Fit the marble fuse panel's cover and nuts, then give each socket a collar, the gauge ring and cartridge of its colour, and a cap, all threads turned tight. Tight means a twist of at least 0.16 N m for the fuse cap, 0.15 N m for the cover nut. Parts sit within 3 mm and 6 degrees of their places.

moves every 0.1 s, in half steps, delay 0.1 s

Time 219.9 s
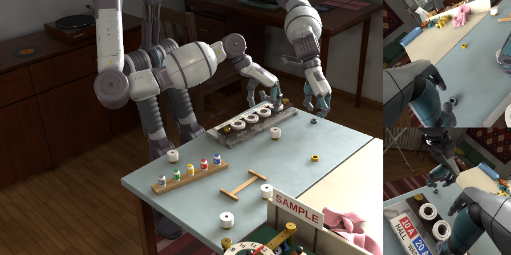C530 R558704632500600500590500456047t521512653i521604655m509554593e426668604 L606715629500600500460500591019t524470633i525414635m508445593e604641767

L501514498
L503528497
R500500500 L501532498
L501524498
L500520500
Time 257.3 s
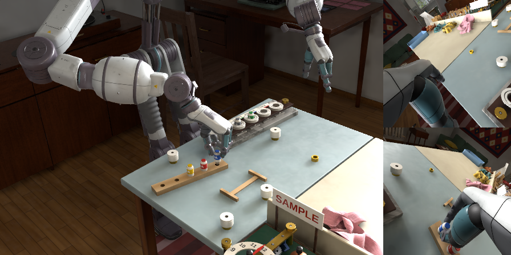C530 R512708564500600500589500455007t521537653i524575655m509555583e376633589 L609689645500600500460500591084t522513652i522371653m509446593e608626785

R540472558
R552472576m500501497
R559472586
R560472588e556538501
R560472588e561538501
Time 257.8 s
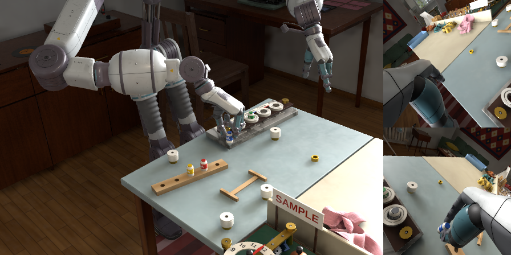C530 R525701583500600500589500455008t521537653i524575655m509556579e384640590 L609690645500600500460500591084t522513652i522371653m509446593e608626785

R560472588e566542505
R559476589e572544510
R560472588e576542511
R559472589e582540513
R561474590e587540514
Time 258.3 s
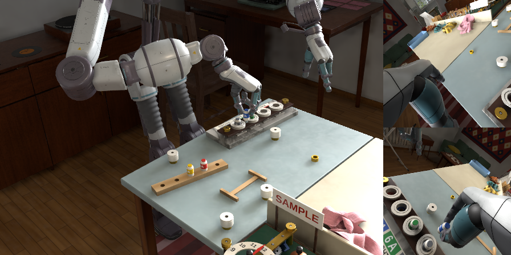C530 R541694606500600500589500455008t521537653i524575655m509556579e403651591 L609689645500600500460500591084t522513652i522371653m509446593e608626785

R560472588e591536518
R559484586e589536523
R555496581e581536530
R540518561e556530530
R522538533e521522522
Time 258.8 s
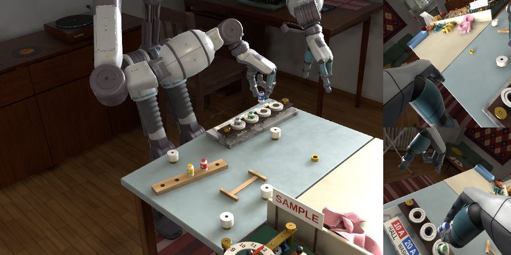C530 R556690629500600500590500455008t521537653i524575655m509556579e426661597 L609690645500600500460500591084t522513652i522371653m509446593e608627785

R506542512
R499530502
R500512497
hold
hold
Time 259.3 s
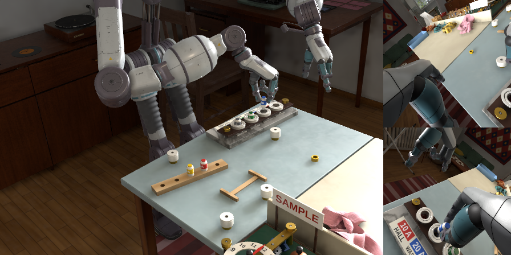C530 R558697631500600500589500455008t521537653i524575655m509556579e428665601 L609689645500600500460500591084t522513652i522371653m509446593e608626785

hold
hold
hold
Rt502510497
hold
hold
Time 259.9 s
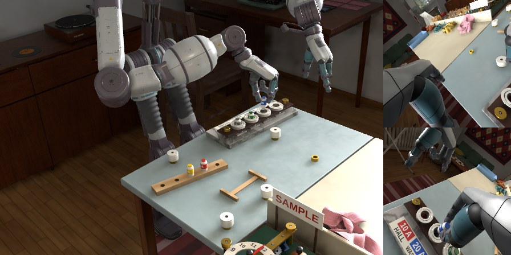C530 R558697631500600500590500455008t521538653i524575655m509556579e428665601 L609689645500600500460500591084t522513652i522371653m509446593e608626785

hold
R500504500
R500508500
R500510500
R500510500
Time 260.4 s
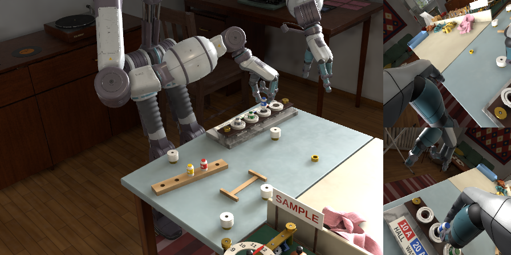C530 R558698631500600500590500455008t522538653i524575655m509556579e428665601 L609690645500600500460500591084t522513652i522371653m509446593e608626785

R500510500
R500510500
R500510500
R500510500
R500508500
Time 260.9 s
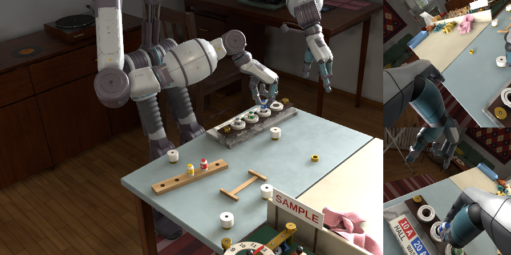C530 R558701631500600500589500455008t522538653i524575655m509556579e427666602 L609689645500600500460500591084t522513652i522371653m509446593e608626785

R500508500
R500510500
R500510500
R500510500
R500510500
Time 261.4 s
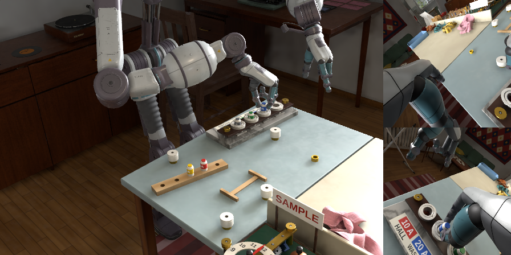C530 R558703631500600500590500455008t522538653i524575655m509556579e427667603 L609689645500600500460500591084t522513652i522371653m509446593e608626785

R500512500
R500510500
R500506500
hold
hold
Rt502506499i501494498
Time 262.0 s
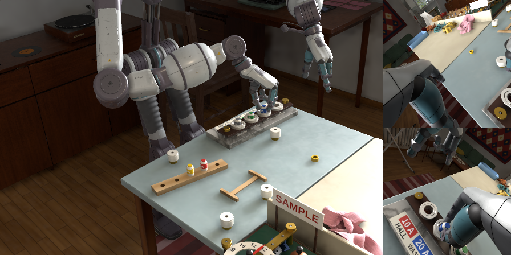C530 R558706631500600500590500455008t522537653i524575655m509556579e426667604 L609689645500600500460500591084t522513652i522371653m509446593e608626785

Rt500501500i500499500
Rt500499500i500501500
hold
Rt500499500i500501500
Ri500502500
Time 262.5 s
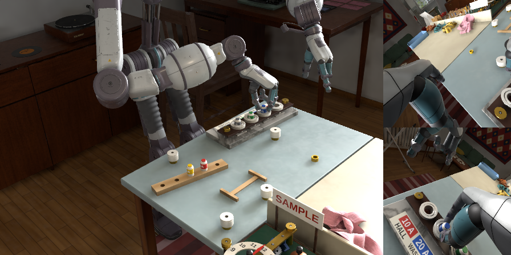C530 R558706631500600500590500455010t522535653i524576655m509556579e426667604 L609690645500600500460500591084t522513652i522371653m509446593e608626785

Rt500496500i499505500
Rt500492500i498512500m500501504
Rt500492500i498514499m500498508
Rt500495500i498513499m500496508
Rt500499500i500504500m500499506
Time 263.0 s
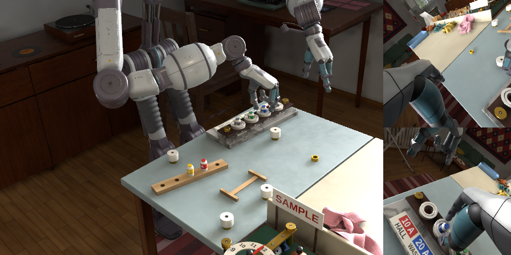C530 R558706631500600500589500455023t521528653i522588654m509555584e426667604 L609690645500600500460500591084t522513652i522371653m509446593e608626785

Rt500501500i500498501m500500507
hold
Ri500497500m500500503
R500494500t500501500m500500502
R500480500
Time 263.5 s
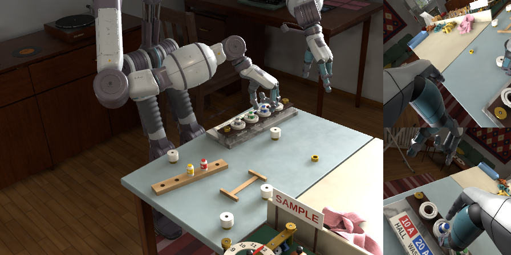C530 R558706631500600500589500455022t521528653i522588655m509554592e426667604 L609689645500600500460500591084t522513652i522371653m509446593e608626785

R493466489
R478460470e479474472
R460466447e455464463
R444480429e431460465
R436494417e414456469
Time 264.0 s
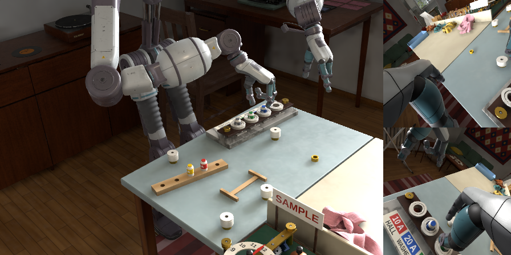C530 R552697623500600500590500455022t522529653i522588655m509554593e422662598 L609690645500600500460500591084t522513652i522371653m509446593e608626785

R434500413e410452471
R434500413e412450475
R433502415e414450479
R434500413e417444482
R434500413e422442485
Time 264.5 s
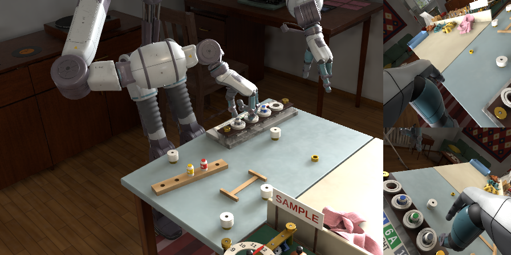C530 R534697600500600500590500456022t522529653i522588655m509554593e399650591 L609690645500600500460500591084t522513652i522371653m509446593e608627785

R434500413e426442489
R434500413e431442490
R434500413e434442493
R434502416e440442495
R436500414
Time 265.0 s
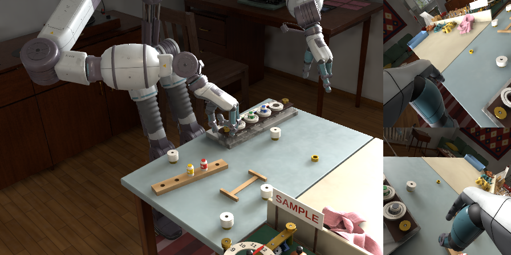C530 R516697577500600500590500456022t522529653i522588655m509554593e379634588 L609690645500600500460500591084t522513652i522371653m509446593e608627785

R436502414
R439510422
R454526442
R472536465
R487532484
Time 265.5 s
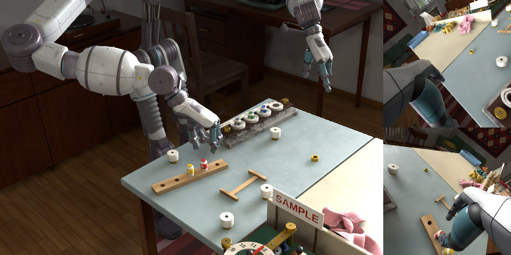C530 R501701558500600500590500456022t522529653i522588655m509554593e368622588 L609689645500600500460500591084t522513652i522371653m509446593e608626785

R498520496
R502510501
hold
hold
hold
R500514500
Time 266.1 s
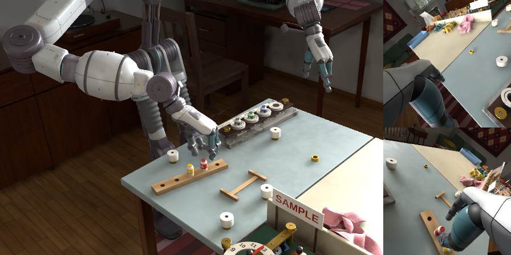C530 R501705557500600500590500455022t522529653i522588655m509554593e368623589 L609689645500600500460500591084t522513652i522371653m509446593e608626785

R500528500498500499500
R500532500
R500524497
R500518500
R500514500
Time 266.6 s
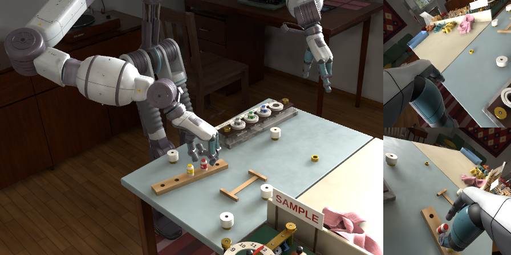C530 R501711556500600500590499455022t522529653i522588655m509554593e368626590 L609689645500600500460500591084t522513652i522371653m509446593e608627785

hold
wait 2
Rt500502500i500498500
Rt500505500i501495500
hold
Rt500504500i501495500
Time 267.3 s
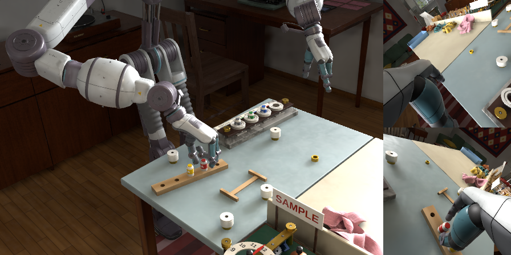C530 R501712556500600499590499455017t522532653i523585655m509554593e369627590 L609689645500600500460500591084t522513652i522371653m509446593e608626785

Rt499504500i500495500
Ri500495500
Rt500504500i500495500
Rt500504500i500495500
Rt500504500i500495500
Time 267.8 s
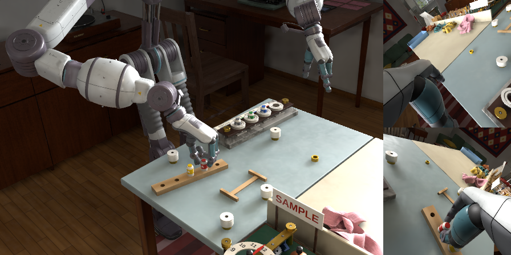C530 R501712556500600499590499455009t521537653i523578655m509554593e369627590 L609689645500600500460500591084t522513652i522371653m509446593e608627785

Rt500501499i500498499
Rt501504498i501495498m500500498
Rt501508497i501492497m500499496
Rt501510498i501492498
Rt501509498m500500496
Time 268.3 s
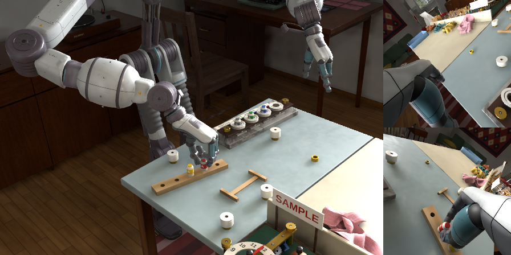C530 R501712556500600499590499455006t521538652i524576654m509553590e369627590 L609690645500600500460500591084t522513652i522371653m509446593e608627785

R500498500m500500496
R500488500m500500496
R502478501m500500496
R503468505
R511466514m500500496
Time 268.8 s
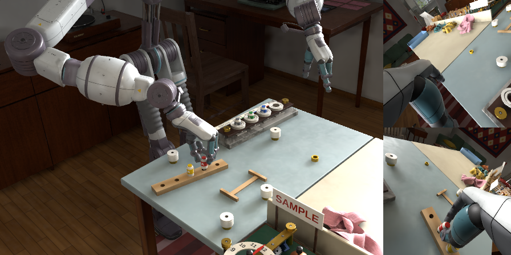C530 R501709557500600499589499455006t521539653i524576655m509554585e368626590 L609689645500600500460500591084t522513652i522371653m509446593e608626785

R528464535
R546468555m500500497e523514493
R559474571m500501497
R565480579
R568484581
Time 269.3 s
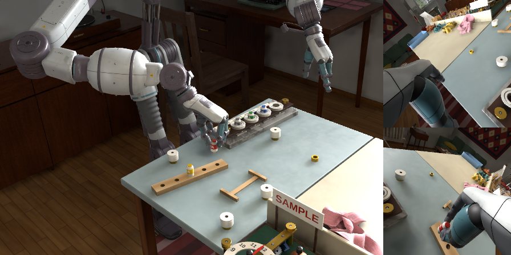C530 R511701570500600499589499455006t521539653i524576655m509554580e372628589 L609689645500600500460500591084t522513652i522371653m509446593e608626785

R567482580m500502499
R567482580
R565484581e568546501
R567484583500498500500
R568484581
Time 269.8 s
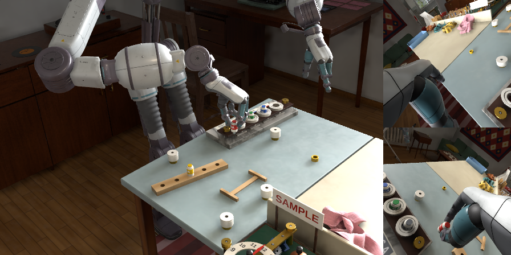C530 R529696591500600499589499455007t521539653i524576655m509556578e388642589 L609689645500600500460500591084t522513652i522371653m509446593e608627785

R567484580
R565484581
R565484581e590540513
R567482580e594534514
R567484580e595534520
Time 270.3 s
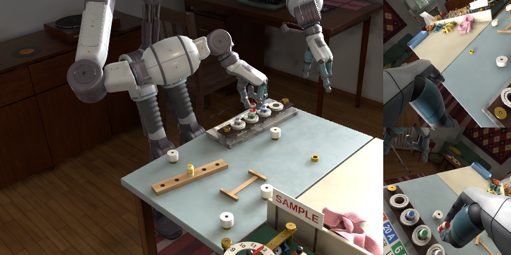C530 R547692613500600499590499456007t521539653i524576655m509556578e410654592 L609690645500600500460500591084t522513652i522371653m509446593e608627785

R568482581e595532526
R567484583e597528530
R565486579500500500500e594524533
R559504574e582526536
R549522563e562526535
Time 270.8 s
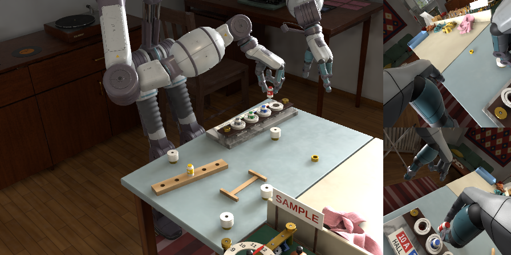C530 R565688635500600499590499456007t521539653i524576655m509556578e436662599 L609689645500600500460500591084t522513652i522371653m509446593e608626785

R530538540e530522527
R511540514e502514517
R502532501
R498518499
R498508499
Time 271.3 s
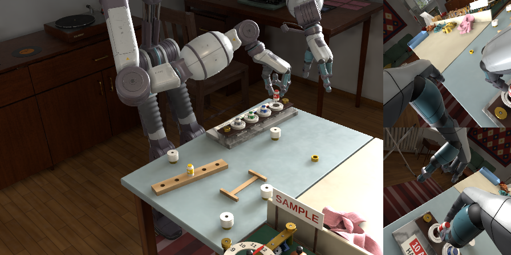C530 R570696642500600499590500456007t521539653i524576655m509556578e444667606 L609689645500600500460500591084t522513652i522371653m509446593e608626785

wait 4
R500500500
hold
hold
hold
R500504500498500499500
R499508502498500496500
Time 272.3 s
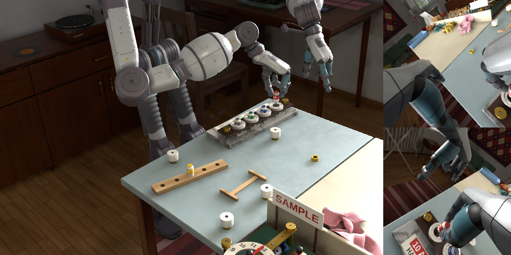C530 R570697642500600499590499456007t521539653i524576655m509556578e443668606 L609690645500600500460500591084t522513652i522371653m509446593e608627785

R496510502498500496500
R496512502497500497500t501507498i502491497
R500512500
R500512500
R500510500
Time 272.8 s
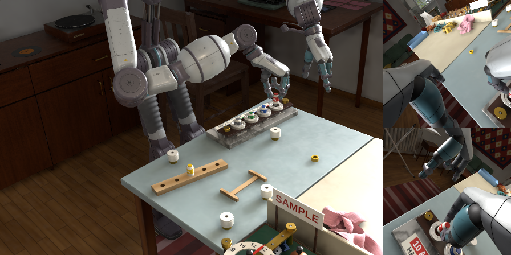C530 R570700642503600497590496456007t521538653i524575654m509556578e441669607 L609689645500600500460500591084t522513652i522371653m509446593e608627785

R500512500
R500512500
R500512500
R500510500
R500510500
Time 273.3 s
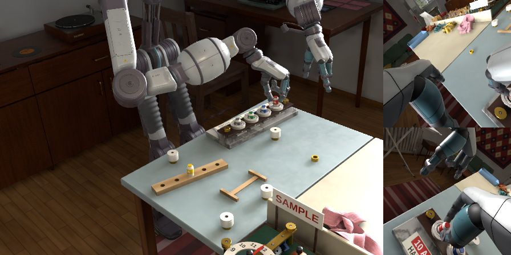C530 R570703642503600497590496456008t521538653i524575654m509556578e440670608 L609689645500600500460500591084t522513652i522371653m509446593e608626785

R500512500
R500512500
hold
R500502500
hold
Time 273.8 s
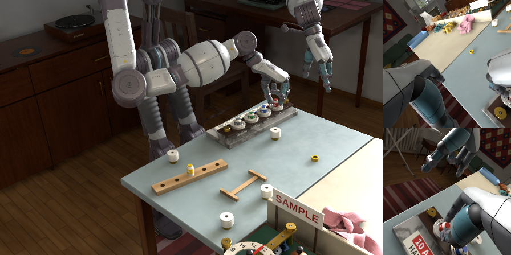C530 R570706642503600497590496456008t521538653i524575654m509556578e440670609 L609690645500600500460500591084t522513652i522371653m509446593e608627785

hold
Ri500493498 Lt500498501i500501500
Rt501504499i500497499 Lt499490501i499504501
Rt500499500i501500500 Lt499487501i499507501
Ri501500500 Lt500486501i499507500
Rt500499500i501500500 Lt500489500i500507499
Rt500499500i500501500 Lt500489500i500507499
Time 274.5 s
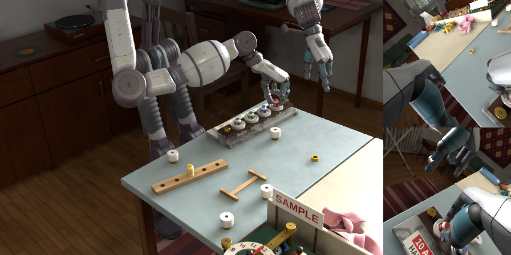C530 R570706642503600497590496456009t521537653i525577655m509556578e440670609 L609690645500600500460500591067t521501653i521381656m509446593e608627785

Rt500498500i499502500 Lt500488500i500507499
Rt500494500i499506500m500500501 Lt500488500i500508500
Rt500488501i498510500m500499506 Lt500489500i500510500
Rt500486500i498513500m500498509 Lt500491500i500511500
Ri498511500m500498509 Lt500498500i500511500
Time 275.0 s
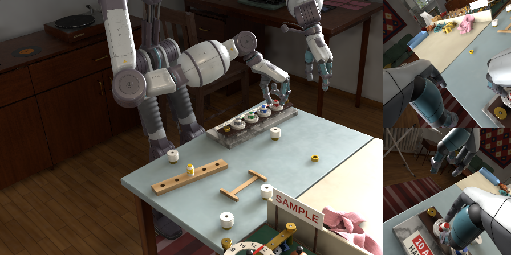C530 R570706642503600497590496456018t521531653i524583655m509556580e440670609 L609690645500600500460500591044t521484653i521394655m509446593e608627785

Rt500495500m500499508 Lt500499500i500505500
Ri499503500m500500506 Lt500498500i500505500
Lt500499500m500500499
Lt501495499i501506499m500500497
Lt500499500i500501500m499500500
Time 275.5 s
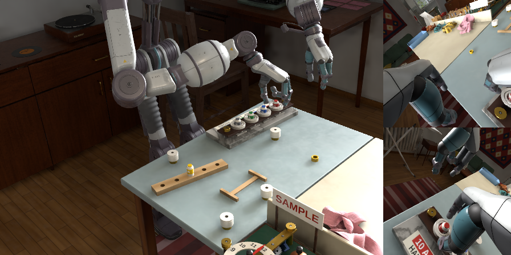C530 R570706642503600497590496456032t521521653i521594655m509554592e440670609 L609689645500600500460500591034t521479653i521405655m509446593e608627785

Lt500498500i500503500
R500490500 Lt500501500i500498500m500500502
R498474499 Li500499500
R496464479e499482479 Lt500501500
R491464451e487472466
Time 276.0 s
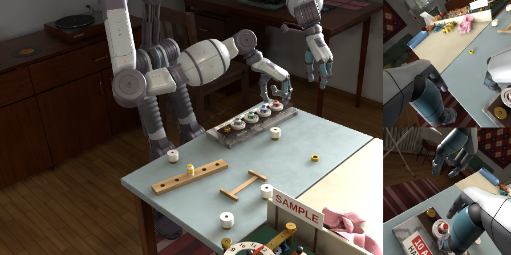C530 R570703642503600497590496456032t521521653i521594655m509554593e440670608 L609690645500600500460500591031t521478653i522406654m509446593e608627785

R485474423e470468460
R482490405e456468459
R479502396e449466461 L495492496
R477506391e449466464 L488480490
R479506390502500501500e452466467 L471484472
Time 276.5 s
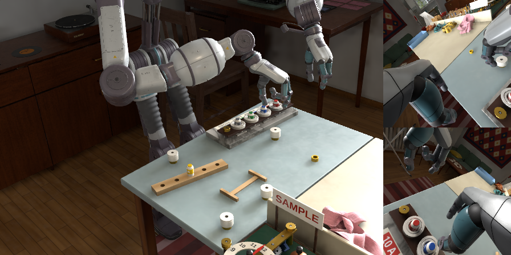C530 R566698622503600497590496456032t521521653i521594655m509554593e432662598 L609689645500600500460500591032t521478653i522406655m509446593e608627784

R477508391e457468470 L450506454
R477506391e460466473 L437522438
R479506390e465466474 L432528432
R479506393e469468478 L429532432
R478508394e474470479 L428534434
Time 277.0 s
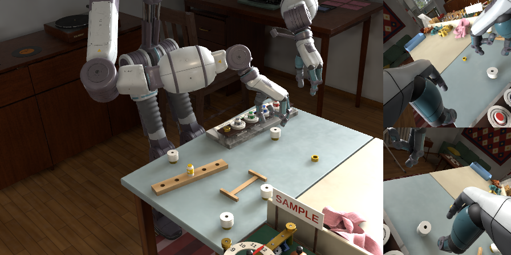C530 R560700592502600498590498456032t521521653i521594655m509554593e421652590 L596690632500600500460500591032t521478653i522406655m509446593e607634771

R479504393502502501500 L431532433
R479504393 L429532432
R479506393 L431532433e472536423
R476508393 L431532433
R476506393500500500500 L441530442
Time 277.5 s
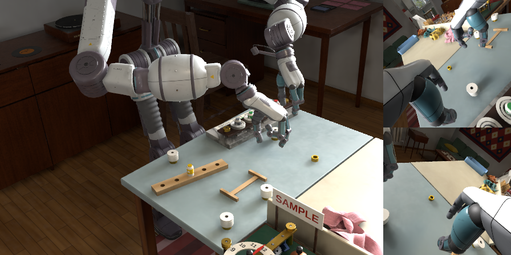C530 R554702563501600499590499456032t521521653i521594655m509554593e416645585 L576700614500600501460499591032t521478653i522406655m509446593e600646750

R478506394 L450532457
R479506396 L470528473
R480504394500500500500 L489524488
R480510407 L497516497
R485514423e515486491
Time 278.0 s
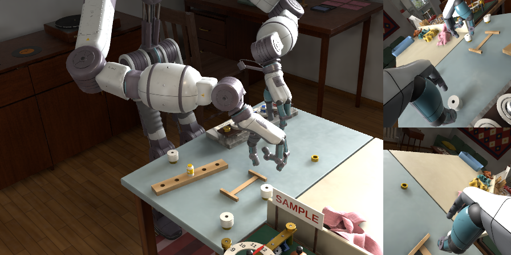C530 R548704534500600500590500456032t521521653i521594655m509554593e417639582 L566707604501600501460500591032t521478653i522406655m509446593e593653738

R489518450
R495520475
R499516494
hold
hold
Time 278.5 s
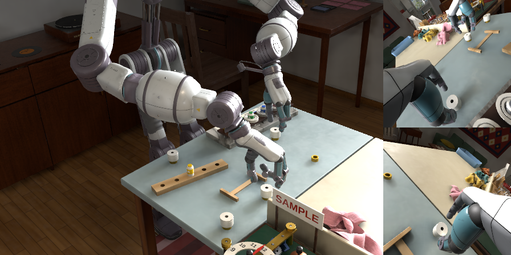C530 R546708523500600500590500456032t521521653i521594655m509554593e420638581 L566708604500600500460500591032t521478653i522406655m509446593e593653738

hold
L500504500
L500516497
L501526496499500502500e498504499
L501530498
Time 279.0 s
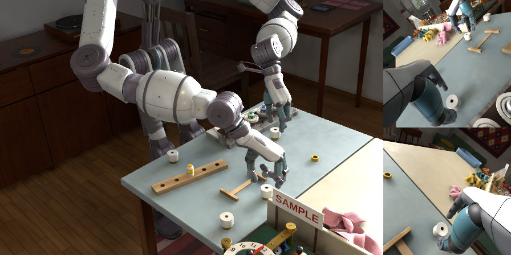C530 R546708523500600500590500456032t521521653i521594655m509554593e420638581 L566709604500600500460500591032t521478653i522406655m509446593e593654738

L501526498
L500520500
L500514500
hold
hold
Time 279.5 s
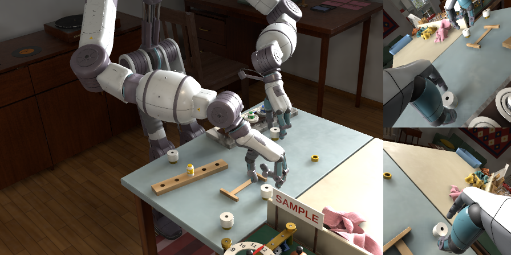C530 R546708523500600500590500456032t521521653i521594655m509554593e420638581 L566716603500600500460500591032t521478653i522406655m509446593e592656738

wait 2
Lt500498500i500501500
Lt500495500i500504500
hold
Lt500496500i500504500
Lt500496500i500504500
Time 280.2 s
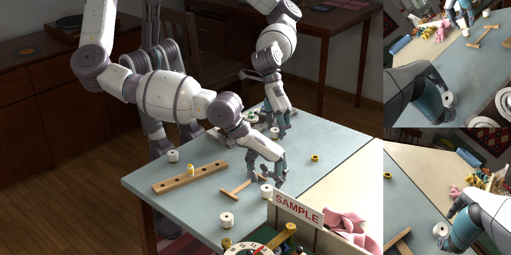C530 R546708523500600500590500456032t521521653i521594655m509554593e420638581 L566716603500600500460500591026t521474653i522409655m509446593e592656739

Li501504500
Lt500497500i501504500
Lt500496500i501504500
Lt500496500i500504500
Lt500496500i500504500
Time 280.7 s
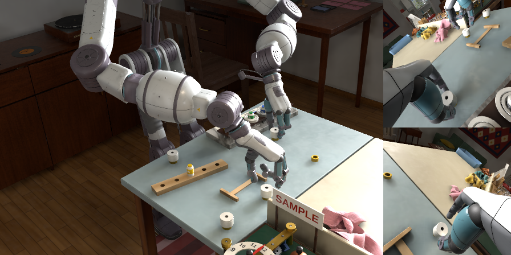C530 R546708523500600500590500456032t521521653i521594655m509554593e420638581 L566716603500600500460500591020t522470653i523414655m509446593e592656739

Lt500498500i500502500
Lt500493498i501507498m500500497
Lt501488497i502512497m500501496
Lt501487497i502513497
Lt501486497i502513497m500500496
Lm500500496
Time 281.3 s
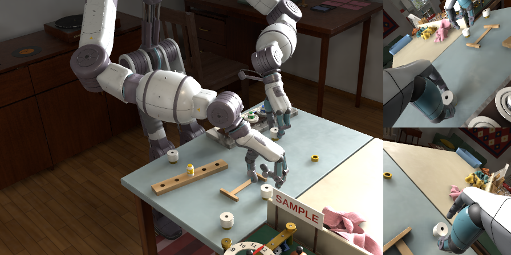C530 R546708523500600500590500456032t521521653i521594655m509554593e420638581 L566716603500600500460500591017t522468653i523416654m509447589e592656739

L500498500m500500496
L500488500m500500496
L500474503
L501452508500498500500m500500496
L504438521502496501500
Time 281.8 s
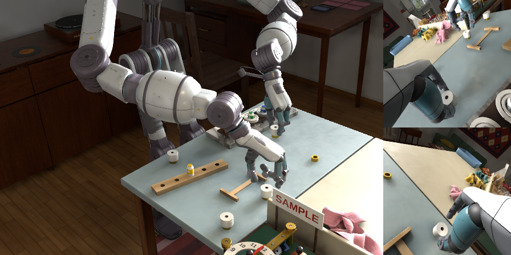C530 R546708523500600500590500456032t521521653i521594655m509554593e420638581 L566712604500600500460500591017t522468653i523416654m509446584e592655739

L507436549502492501500m500500497e523476535
L511446576500488500500e526476560
L514456594500486500500m500499498
L513464601503488500500
L513468598503488500500
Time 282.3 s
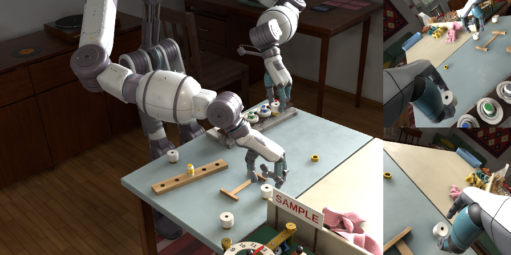C530 R546708523500600500590500456032t521521653i521594655m509554593e420638581 L568697621500600499451501587017t522468653i523416654m509446580e598650751

L512474590502488501500m500499499
L510486573502492501500
L507500555e508482548
L503508528e505488525
L501512508
